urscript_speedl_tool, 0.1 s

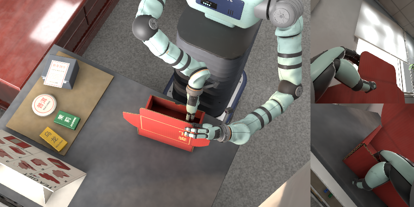R 148 1605 690, 2 100 3, -30 4 -95, 21, tips 13 22 105, 18 56 105, 4 56 105. L 116 1387 544, -97 5 25, 20 76 62, 53, tips 13 -7 104, 18 -72 105, 3 -73 105. Base. Camera 2420, 0 91 42, 100 0 0

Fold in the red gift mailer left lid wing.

speedl(in_tool([-0.004, -0.002, -0.001, 0.00, 0.00, 0.00]), a=5) # right
rq_move(178) # right
set_thumb([0.000, 0.000, 0.000]) # right
set_index([0.000, 0.000, 0.000]) # right
set_middle([0.000, 0.000, 0.000]) # right
speedl(in_tool([0.007, -0.018, 0.023, -0.02, -0.02, 0.58]), a=5) # left
rq_move(87) # left
set_thumb([0.000, 0.000, 0.000]) # left
set_index([0.000, 0.000, 0.000]) # left
set_middle([0.000, 0.000, 0.000]) # left
set_base([0.000, 0.000, 0.00])
